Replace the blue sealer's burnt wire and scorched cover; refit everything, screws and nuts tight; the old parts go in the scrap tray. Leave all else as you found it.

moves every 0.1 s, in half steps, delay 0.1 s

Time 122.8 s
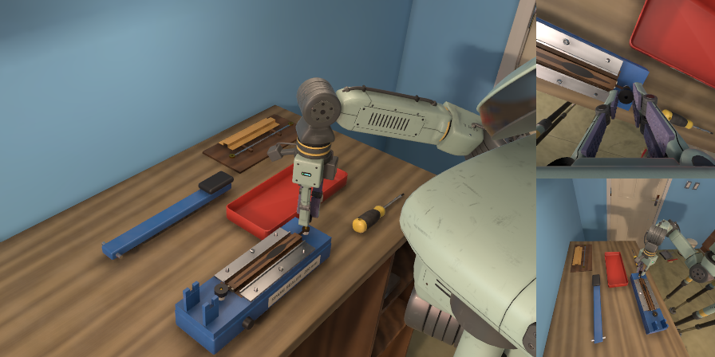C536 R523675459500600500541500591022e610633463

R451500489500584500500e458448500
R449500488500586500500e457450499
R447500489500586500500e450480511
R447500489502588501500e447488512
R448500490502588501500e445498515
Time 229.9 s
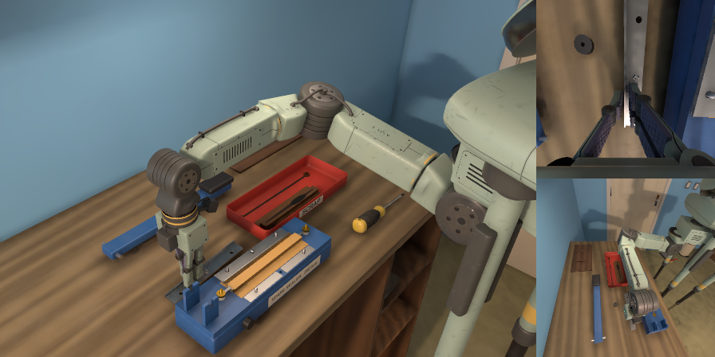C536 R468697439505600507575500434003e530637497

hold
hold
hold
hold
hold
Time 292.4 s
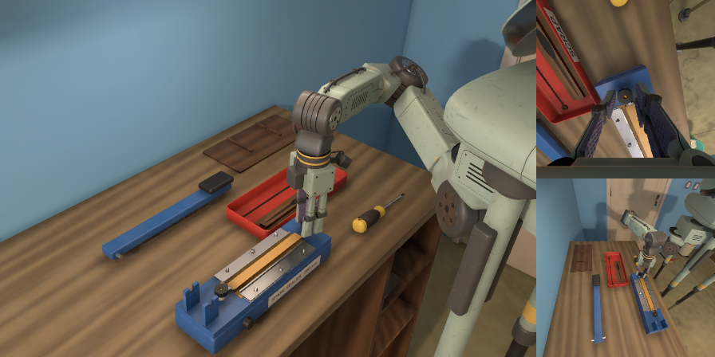C536 R525680460500600500564500423031e580635530

R500500500500380500500e500500500
R500500500500378500500e499504502
R500500500500378500500e502500501
R500500500500382500500e500500500
R500500500500382500500e499506502
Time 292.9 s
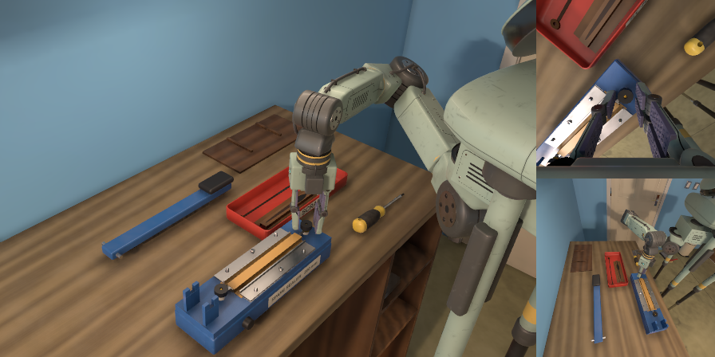C536 R525680460500600500597500525031e580635530

R500500500499380502500e503500500
R500500500500378500500e499504502
R500500500500382500500e497506500
R500500500500380500500e503496500
R500500500500380500500e496510502
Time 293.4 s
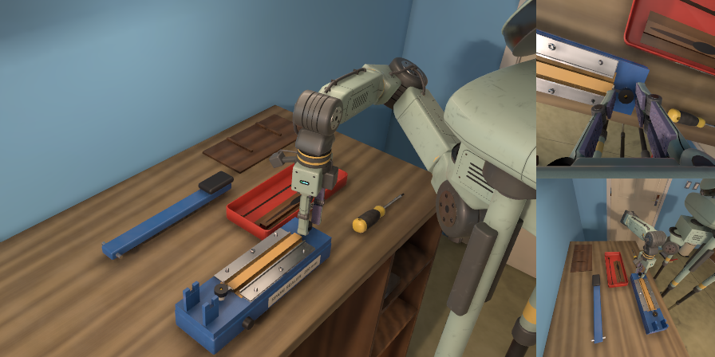C536 R525680460500600500520500598031e580636530

R500500500500396500488
R500502500500480500500e497506500
R500500500500570500500
R500498500500612500500e530440492
R500500500500620500500
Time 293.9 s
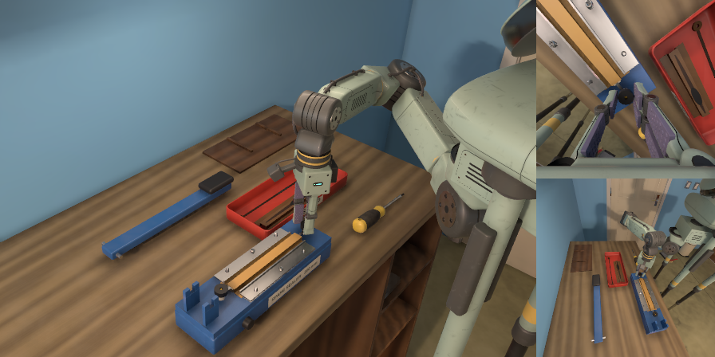C536 R525680460500600500502500600023e582633530

R500500500500620500500e529438484
R500500500500618500500e517464490
R500500500500618500500e501494498
R500500500500622500500e498498499
R500500500500620500500e501494498
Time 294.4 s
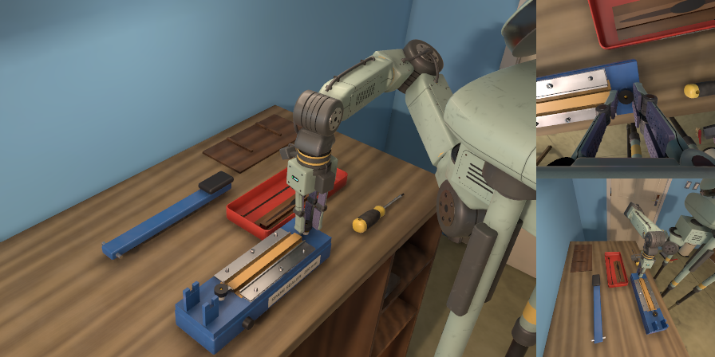C536 R525680460500600500591500542022e585625528

R500500500500620500500e497504500
R501500498500622500500e497504500
R501500498500620500500e500494497
R501500498500620500500e498498499
R501500498500622500500e497502500
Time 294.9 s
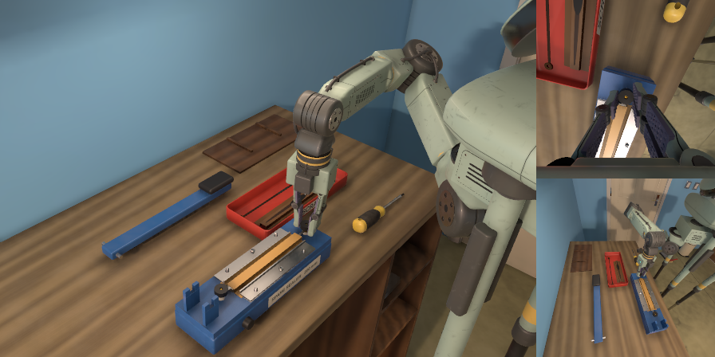C536 R525680460500600501577501436022e585624527

R501500498498618499500e501498498
R501500498500620500500e500498500
R501500498500620500500e498506503
R501500498500622500500e500502503
R501500498499620502500e504496498
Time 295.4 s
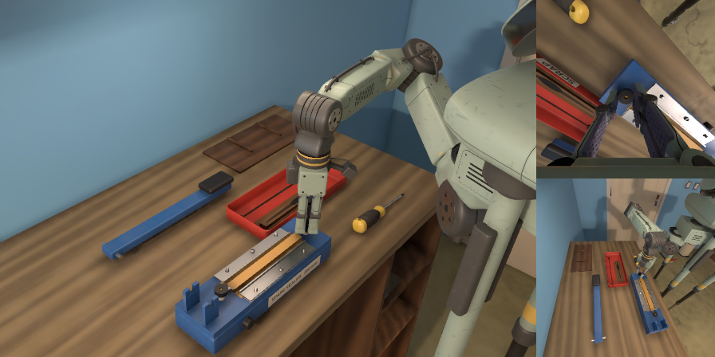C536 R525680460500600501476501403022e585624527

R500500497499620502500e502504501
R500500497497620500500e500504500
R500500497497622500500e503498500
R500500497500620500500e499502502
R500498497500614500500
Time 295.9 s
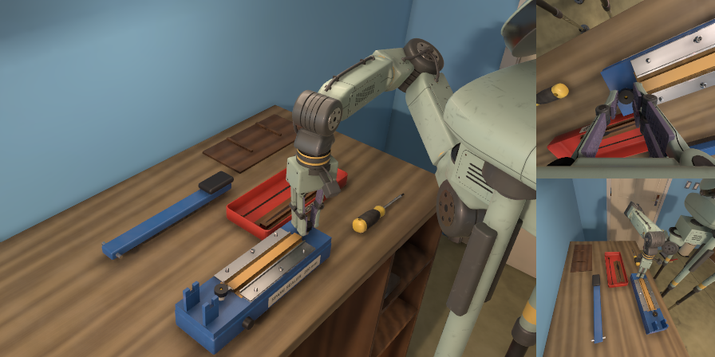C536 R526680460500600500402500479022e585624527

R500498497499572502500
R498498499499524502500
hold
hold
R498498499500452500509
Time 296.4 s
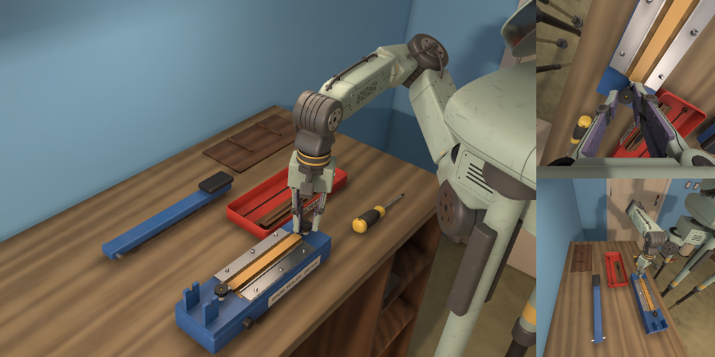C536 R526680460500600500402500522022e587621526

R498498499500404500500
R498498499498384499500
R500500500500384500500
R500502500500384500500e483536507
R500502500500386500500e496504499
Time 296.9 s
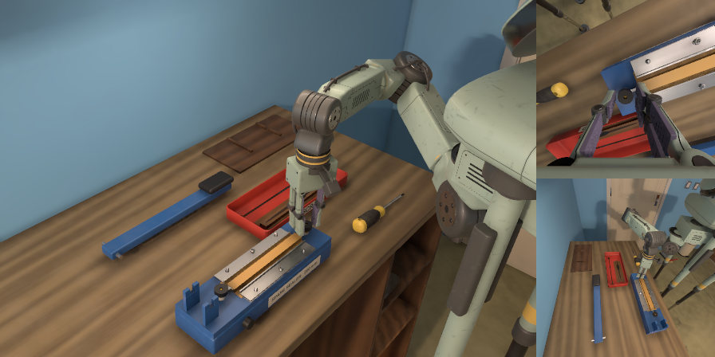C536 R525680460500600500421500438031e580635530

R500500500500386500500e498498499
R500500500500384500500e498498499
R500500500500386500500e498500499
R500500500500384500500e501496498
R500500500500386500500e500500500
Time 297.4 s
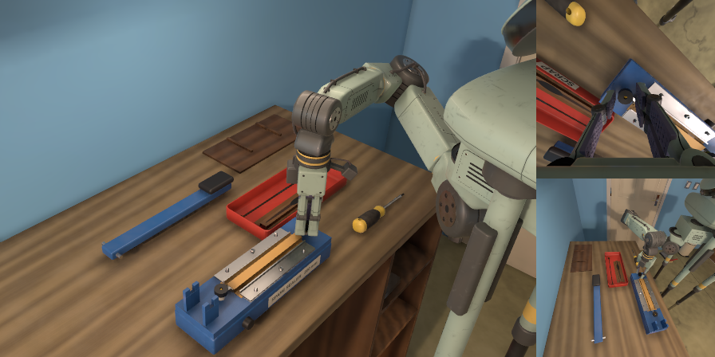C536 R525680460500600500517500401031e580635530

R500500500500386500500e497504500
R500500500500386500500e500500500
R500500500500386500500e500500500
R500500500500388500500e500500500
R500500500500388500500e503496500
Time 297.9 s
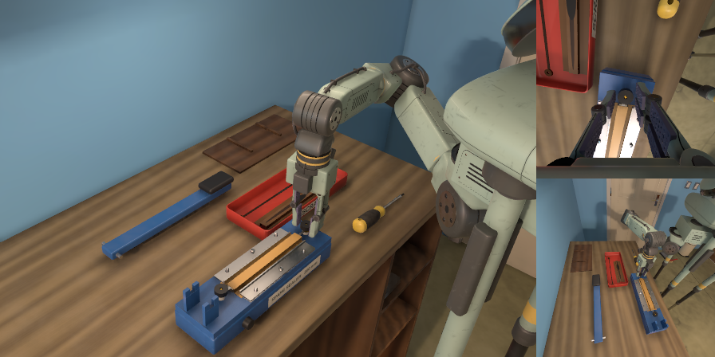C536 R525680460500600500595500468031e580635530

R500500500500386500500e499506502
R500500500500386500500e500506503
R500500500500384500500e502500501
R500500500500386500500e502500501
R500500500500386500500e502500501
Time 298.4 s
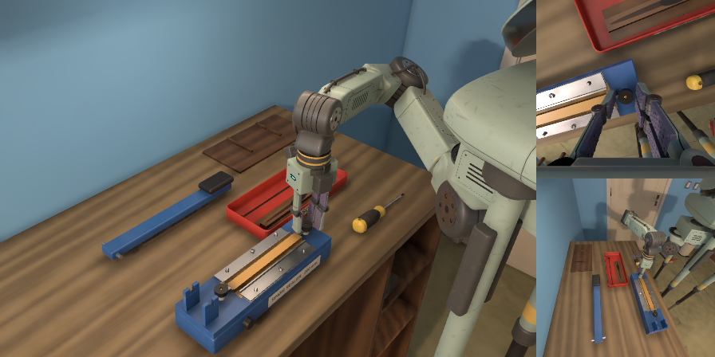C536 R525680460500600500574500567031e580636530

R500500500500384500500e499506502
R500500500500386500500e502500501
R500500500500384500500e499506502
R500500500500386500500e499506502
R500500500500392500468e490520503
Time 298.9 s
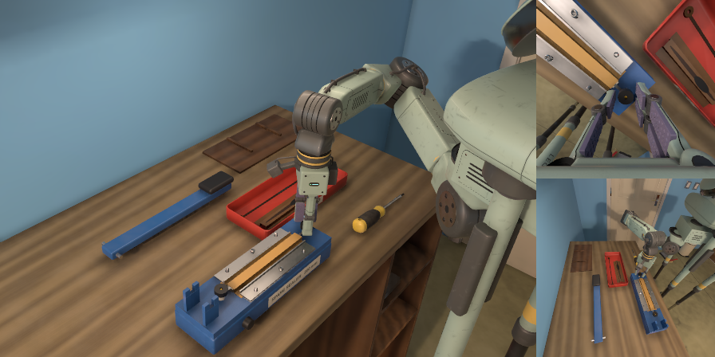C536 R525680460500600500476500597031e580637530

R500500500500434500500
R501500498500478500500
hold
R500500500500500500500
hold
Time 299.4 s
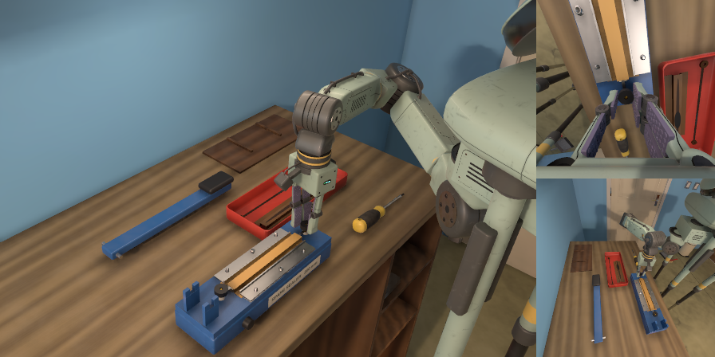C536 R525680460500600500440500580022e578640531

hold
hold
hold
hold
R500500500500546500500e514474498
